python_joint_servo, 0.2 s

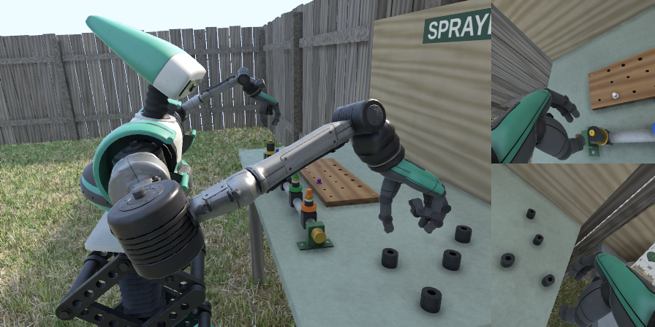R joints 111 81 -81 104 -101 74 -152, 543 -399 190, 0 0 -100, 100 -7 0, 50, tips 15 15 124, 24 79 125, 6 80 125, -10 40 66, -21 39 59. L joints 123 97 -86 113 75 -85 37, 459 475 213, 0 -1 -100, -92 -38 0, 30, tips 15 -24 124, 24 -69 126, 6 -69 126, -10 -40 66, -22 -39 60. Torso joints 179. Base. Camera 217 -890 485, 9 95 -31, 99 -11 -5
right.servo_j([1.935, 1.421, -1.412, 1.820, -1.767, 1.293, -2.661])
right.gripper.move(0.050)
right.move_thumb(0.015, 0.015, 0.124)
right.move_index(0.024, 0.079, 0.125)
right.move_middle(0.006, 0.080, 0.125)
right.move_ring(-0.010, 0.040, 0.066)
right.move_little(-0.021, 0.039, 0.059)
left.servo_j([2.147, 1.685, -1.498, 1.971, 1.312, -1.479, 0.643])
left.gripper.move(0.030)
left.move_thumb(0.015, -0.024, 0.124)
left.move_index(0.024, -0.069, 0.126)
left.move_middle(0.006, -0.069, 0.126)
left.move_ring(-0.010, -0.040, 0.066)
left.move_little(-0.022, -0.039, 0.060)
torso.move(0.179)
base.move(0.000, 0.000, 0.000)

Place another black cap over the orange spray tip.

right.servo_j([1.850, 1.380, -1.453, 1.779, -1.844, 1.178, -2.613])
right.gripper.move(0.053)
right.move_thumb(0.015, 0.013, 0.124)
right.move_index(0.024, 0.080, 0.125)
right.move_middle(0.006, 0.081, 0.125)
right.move_ring(-0.010, 0.041, 0.066)
left.servo_j([2.148, 1.685, -1.495, 1.970, 1.312, -1.481, 0.641])
left.move_thumb(0.015, -0.025, 0.124)
left.move_little(-0.021, -0.039, 0.060)
